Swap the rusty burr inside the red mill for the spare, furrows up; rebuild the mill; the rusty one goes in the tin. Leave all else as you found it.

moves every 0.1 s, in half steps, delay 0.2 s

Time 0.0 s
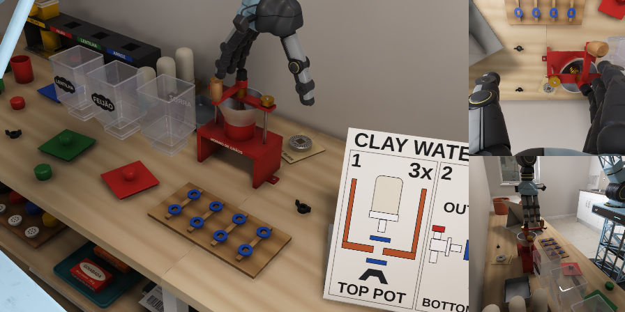C536 R518614471500600501424500565152t500408676i530590678m500590678r470591678e469486384

hold
R500492500
R500480500
R500470500
R500468500
R500476500
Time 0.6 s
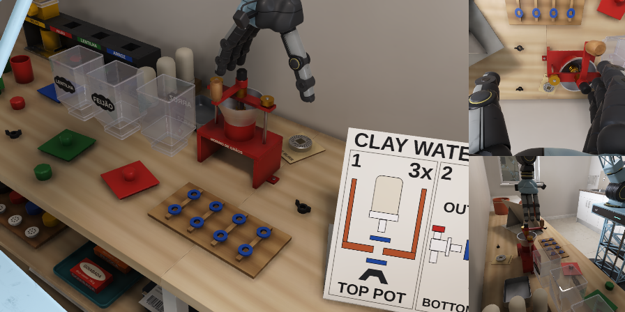C536 R518611471500600500424500565152t500408676i530590678m500590678r470591678e468485383

hold
hold
hold
hold
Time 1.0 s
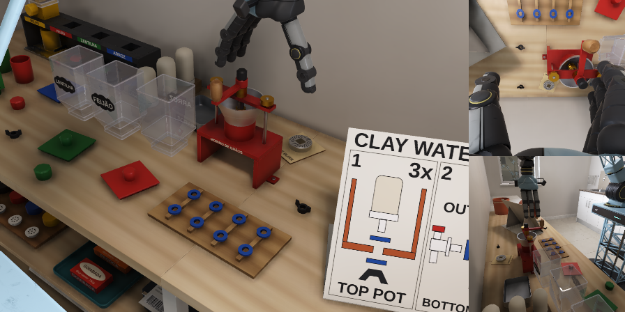C536 R518607471500600501424500565152t500408676i530590678m500590678r470591678e467484382

Ri500503499r500502499
Ri500513494r500512495
Ri500520490r500520489
Ri500528482r500526484
Ri500522485r500521486
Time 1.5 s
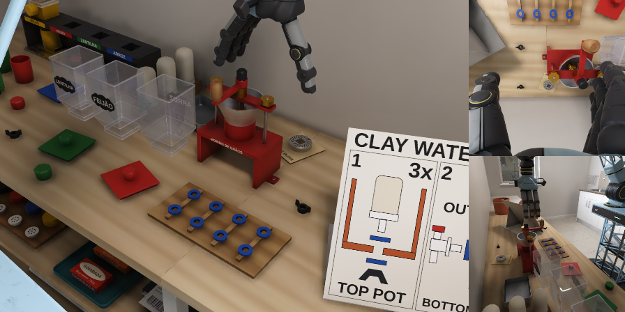C536 R518607471500600500424500565152t500408676i530597675m500590678r470597675e467484382

Ri500515489r500516488
Ri500508494
hold
hold
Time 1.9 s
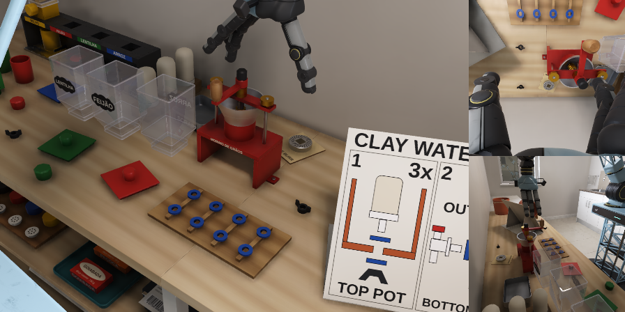C536 R518607471500600500424500565152t500407676i530623658m500590678r470623659e467484382

R498486504500494500500t500504500m500496500
R495466511500482500500t500507500m500493500
R481454531500460500500t500510500m500490500
R465456559500436500500t500511499m500490499
R455482580498420499500t500510499m500490499
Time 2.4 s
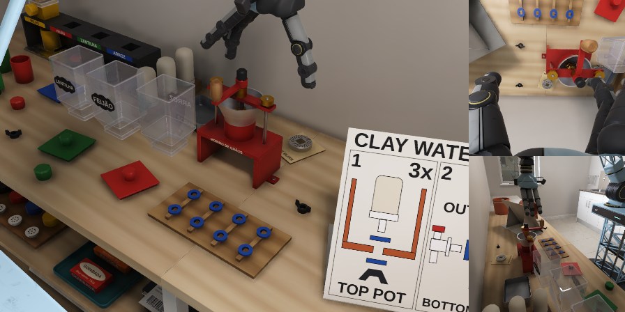C536 R518603472500600501418500558149t500412676i530625657m500584679r470621660e467484381

R452514586497416501500t500508500m500490500
R463538567499432502500t500507500m500490500
R478548538502456501500t500506500m500489500
R492536514503478499500t500507500m500488500
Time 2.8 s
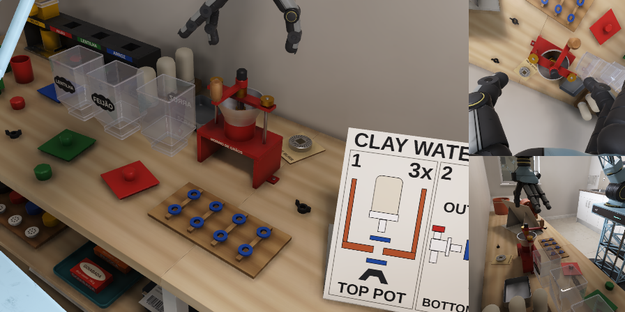C536 R510600486500600500401500513127t500423676i530625657m500573678r470621660e469488387

R497516503t500507500m500488500
Rt500508500m500488500
Rt500508500m500488500
Rt500509500m500488500
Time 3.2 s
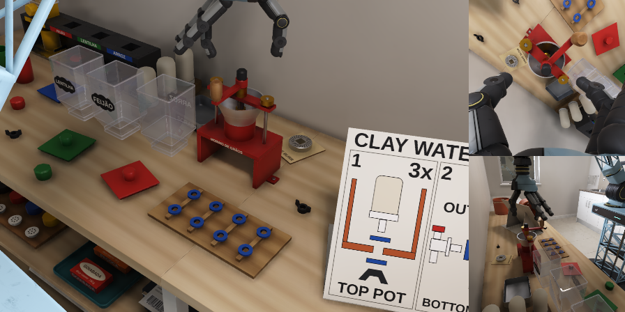C536 R507607491500600500400500491104t500431676i530625657m500558678r470621660e472492391

Rt500509499m500488500
Rt500509499m500488500
Rt500509500m500495500
Rt500510500m500495500
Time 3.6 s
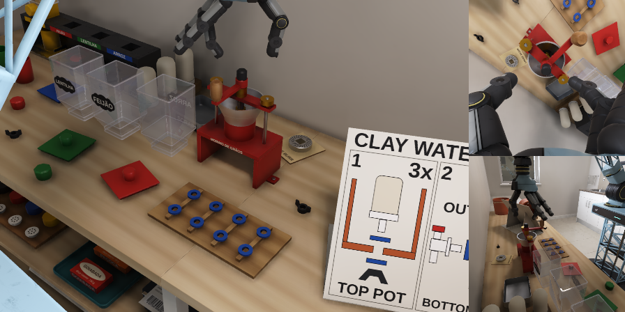C536 R507607491500600500400500491081t500440676i530625657m500544678r470621660e472492390

Rt500510500m500497500
Rt500511500
Rt500512500m500498500
Rt500505499i500499501m500490498r500503497
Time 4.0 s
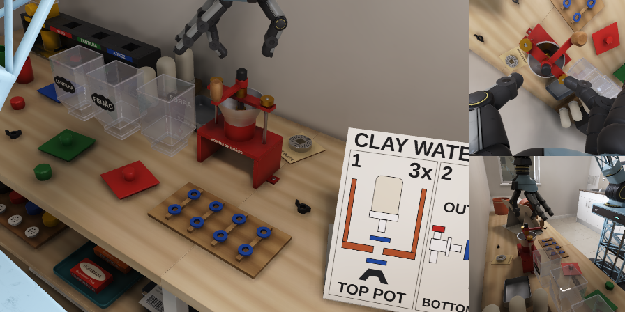C536 R507607491500600500400500491066t500449676i530625657m500539678r470621660e472492390

Rt500501500i500499500m500499500
Rt500501500i500499500
Rt500503500m500499500
Rt500516497i500497503m500478494r500501499
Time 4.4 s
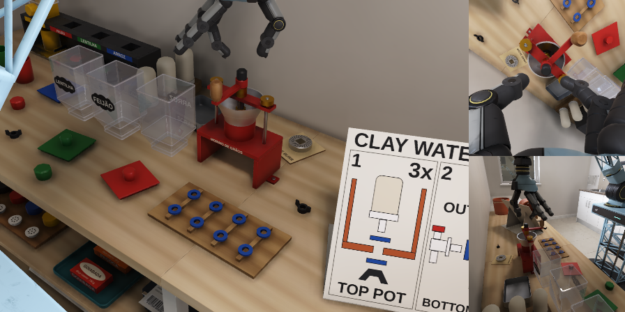C536 R507607491500600500400500491051t500458675i530624658m500532677r470621661e472492390

Rt500501500i500501499m500502500r500504496
Rt500501500m500503501
Rt500496501m500514503r500505496
Ri500502499m500502501r500505495
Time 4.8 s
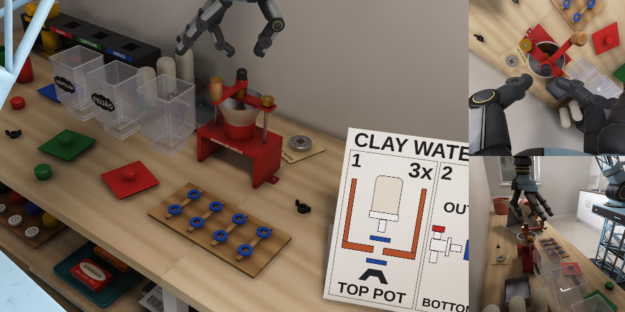C536 R507607491500600500400500491034t500465674i530622659m500523675r470619662e472492390

R500514500t500503501m500496501
R500538500m500495500
R500554500t500504500m500495500
R502556501t500505500m500495500
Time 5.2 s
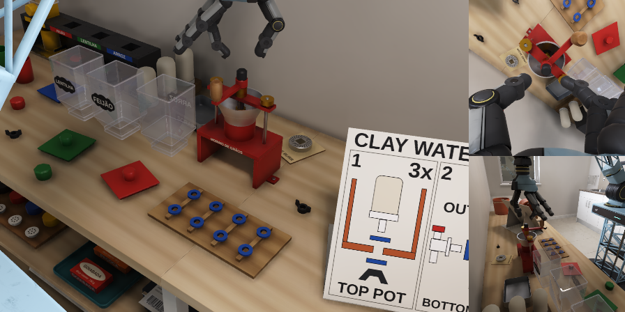C536 R507608491500600500400500492047t500462675i530626656m500533678r470620661e473492391

R501540498t500505500m500495500
Rt500505500m500495500
R500504500t500505500m500495500
Rt500505500m500495500
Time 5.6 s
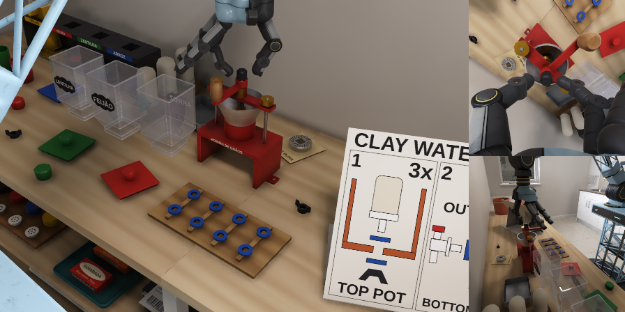C536 R507618491500600500400500491036t500467676i530625657m500527678r470619662e475495394

R500500500t500505500m500495500
Rt500505500m500495500
Rt500505500m500495500
Rt500505500m500495500
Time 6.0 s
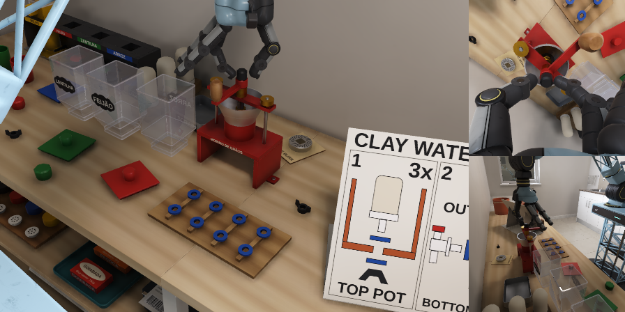C536 R507619491500600500400500491025t500473676i530625657m500521678r470619662e475495394

Rt500505500m500500499
Rt500506498i500499501m500488495r500505496
Rt500517493i500496504m500470486r500502499
Rt500527486i500492507m500456474r500497502
Rt500529485i500491508m500455472r500492506
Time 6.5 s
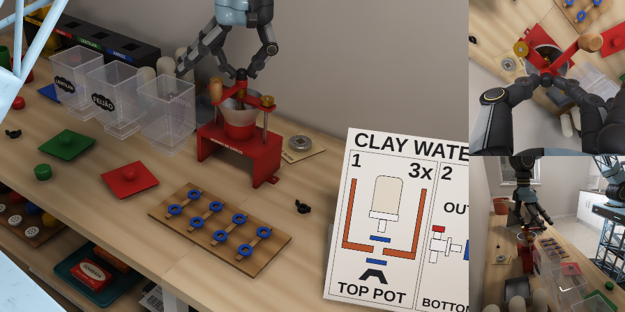C536 R507619491500600500400500492017t500478676i530625657m500518678r470620661e475495394

R500494500t500530485i500492507m500455472r500492506
R500486500i500491506r500492506
R500480500t500529486i500493505r500492505
R500480500i500495503r500492505
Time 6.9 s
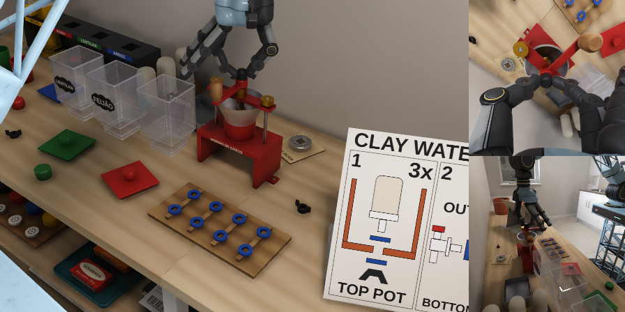C536 R507619491500600500400500492014t500479675i530615665m500517677r470614666e475495393

R500482500r500492505
R500482500r500492504
R500486500
hold
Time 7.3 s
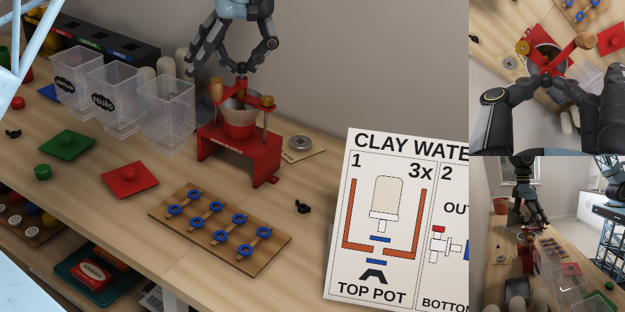C536 R507614491500600500400500492014t500479675i530603673m500517677r470604672e474494392

Rr500495502
hold
hold
R504490500500502500500
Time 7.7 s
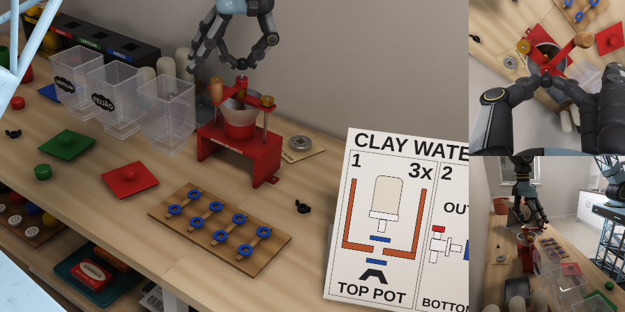C536 R507613491500600500400500492014t500479675i530602674m500517677r470597675e474493392

R513474499500506500500
R542468499499524502500
R579478501499550502500
R608502494499574502500
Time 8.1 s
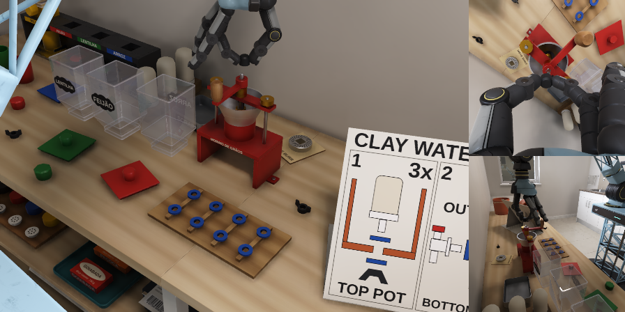C536 R510609491500600500400500499014t500479675i530602674m500517677r470596676e474493392

R620522482501590503500
R614540462502600501500
R606556445502602501500
R588568432502600501500
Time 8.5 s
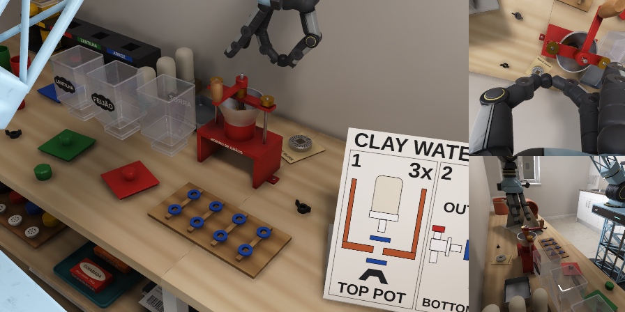C536 R533612487498600501417498556014t500479675i530602674m500517677r470595676e481499395

R572580423503596499500
R556592424501576498500
R543602434501544498500
R530614452500516500500
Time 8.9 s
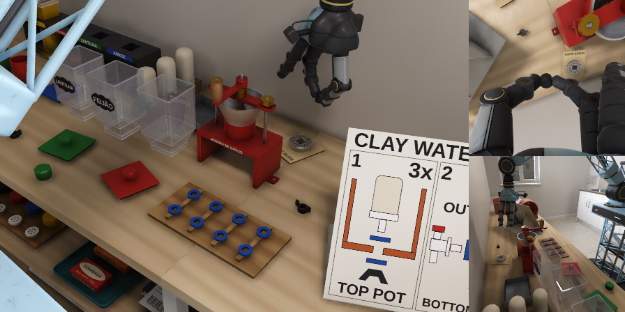C536 R549628473498600503469497595014t500479675i530602674m500517677r470595676e485502394

R516622470
R507626485
R501628494
R499614497
